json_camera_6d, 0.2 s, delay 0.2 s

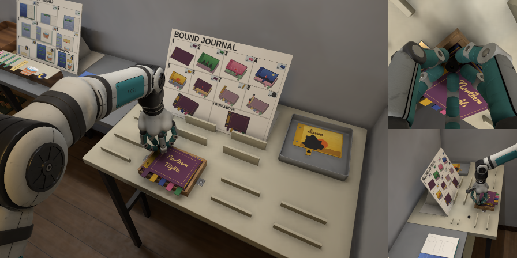R -106 49 862, 4 70 72, 84 37 -40, 24, tips 0 -20 147, 19 -6 146, 11 16 146, -11 17 146, -19 -7 146. Base. Camera 703, -3 -69 -72
{"arm": {"position": [-0.106, 0.049, 0.862], "rotation": [0.548, -0.614, 0.568, 0.836, 0.371, -0.405], "gripper": 0.024, "thumb": [0.000, -0.020, 0.147], "index": [0.019, -0.006, 0.146], "middle": [0.011, 0.016, 0.146], "ring": [-0.011, 0.017, 0.146], "little": [-0.019, -0.007, 0.146]}, "base": [0.000, 0.000, 0.000]}

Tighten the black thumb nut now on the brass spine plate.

{"arm": {"position": [-0.106, 0.049, 0.862], "rotation": [-0.261, -0.686, 0.679, 0.964, -0.214, 0.155], "gripper": 0.027, "thumb": [0.000, -0.022, 0.147], "index": [0.021, -0.007, 0.146], "middle": [0.012, 0.017, 0.146], "ring": [-0.013, 0.018, 0.146], "little": [-0.020, -0.007, 0.146]}, "base": [0.000, 0.000, 0.000]}
